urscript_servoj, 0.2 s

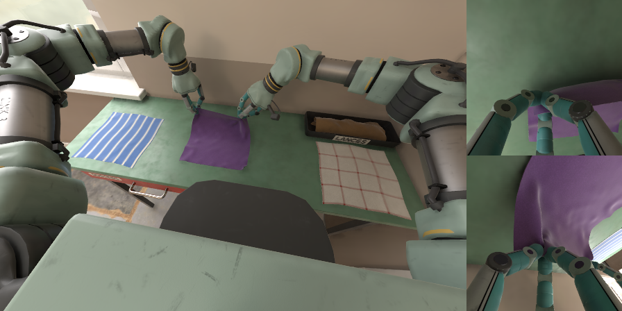R joints 95 17 -100 80 -83 63 113, 560 60 833, 1 54 -84, -26 81 52, 0, tips 0 -10 148, 3 5 149, -6 4 148. L joints 103 41 -106 85 -102 92 -47, 559 242 835, 0 -14 -99, 50 -86 12, 0, tips 0 2 147, 5 -5 148, -9 -4 148. Torso joints 220. Base. Head 10 56. Camera 97 13 1243, 55 10 -83, 17 -99 0
servoj([1.6531, 0.3048, -1.7480, 1.3965, -1.4495, 1.0962, 1.9715]) # right
rq_move(255) # right
set_thumb([0.000, -0.010, 0.148]) # right
set_index([0.003, 0.005, 0.149]) # right
set_middle([-0.006, 0.004, 0.148]) # right
servoj([1.7908, 0.7234, -1.8542, 1.4916, -1.7761, 1.6129, -0.8148]) # left
rq_move(255) # left
set_thumb([0.000, 0.002, 0.147]) # left
set_index([0.005, -0.005, 0.148]) # left
set_middle([-0.009, -0.004, 0.148]) # left
set_torso([0.220])
set_base([0.000, 0.000, 0.0000])
set_head([0.1727, 0.9759])

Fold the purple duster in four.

servoj([1.7143, 0.3461, -1.7528, 1.5595, -1.4884, 1.0623, 2.1637]) # right
rq_move(167) # right
set_thumb([0.000, 0.024, 0.124]) # right
set_index([-0.034, -0.019, 0.108]) # right
set_middle([0.031, -0.018, 0.111]) # right
servoj([1.8554, 0.7934, -1.8548, 1.6365, -1.7826, 1.6389, -0.7495]) # left
rq_move(164) # left
set_thumb([0.000, -0.029, 0.123]) # left
set_index([-0.032, 0.018, 0.109]) # left
set_middle([0.031, 0.018, 0.111]) # left
set_base([0.000, 0.000, -0.0001])
